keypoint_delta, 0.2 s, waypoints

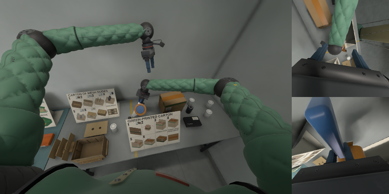R -47 704 589, -23 97 1, 93 22 -30, 22. L 34 355 584, 16 95 -25, -33 -18 -93, 78. Base. Camera 1673, 0 74 67, 100 0 0

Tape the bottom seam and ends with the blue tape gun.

R502523534511499455469488463 L454479468541503515506493525 B500500500
